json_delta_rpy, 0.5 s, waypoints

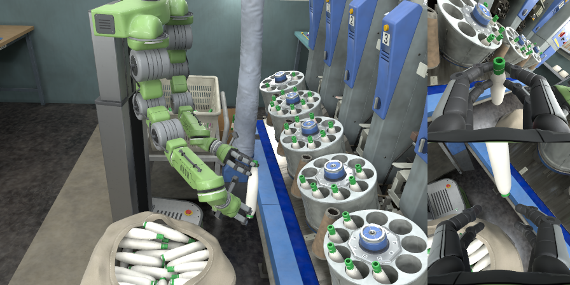R 424 -408 763, 27 55 -79, 92 -39 4, 58, tips 19 -37 146, 18 37 147, -18 37 147, -18 -37 147. L 466 -249 844, 87 -47 -16, -34 -80 50, 13, tips 19 14 146, 18 -15 145, -18 -18 146, -18 17 146. Base. Camera 464 -1323 1566, -12 86 -50, 99 15 3

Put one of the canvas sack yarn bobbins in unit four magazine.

{"right": {"position": {"x": -107.3, "y": -97.9, "z": -11.2}, "rotation": {"roll": -16.4, "pitch": 13.6, "yaw": -30.3}, "thumb": {"thumb_x": 0.0, "thumb_y": 0.4, "thumb_z": 0.0}, "index": {"index_x": 0.0, "index_y": 0.9, "index_z": -0.2}, "middle": {"middle_x": 0.0, "middle_y": 0.3, "middle_z": 0.6}, "ring": {"ring_x": 0.0, "ring_y": 0.4, "ring_z": -0.1}}, "left": {"position": {"x": 25.0, "y": 130.4, "z": 134.3}, "rotation": {"roll": 11.3, "pitch": -9.3, "yaw": 16.7}, "grip": 0.00, "thumb": {"thumb_x": -0.1, "thumb_y": -14.7, "thumb_z": -6.4}, "index": {"index_x": 0.0, "index_y": 18.5, "index_z": -8.2}, "middle": {"middle_x": 0.0, "middle_y": 25.1, "middle_z": -10.8}, "ring": {"ring_x": 0.0, "ring_y": -21.9, "ring_z": -9.5}}}
